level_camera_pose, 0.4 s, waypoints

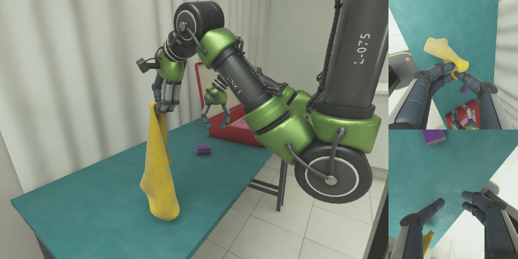R 78 261 800, 0 100 0, 100 0 0, 32, tips 0 -25 146, 12 24 147, -12 24 146. L -94 120 536, -30 93 22, -55 -35 76, 0, tips 0 10 145, 12 -6 146, -12 -4 145. Base. Camera 473, -1 33 94, 100 4 0
R520565450500600500600500500032t500500500i500500500m500500500 L477530384470593522445465576000t500500500i500500500m500500500 B500500500

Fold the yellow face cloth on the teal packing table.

Rt500499500m500499500 Lt500469480i500524486m500523487
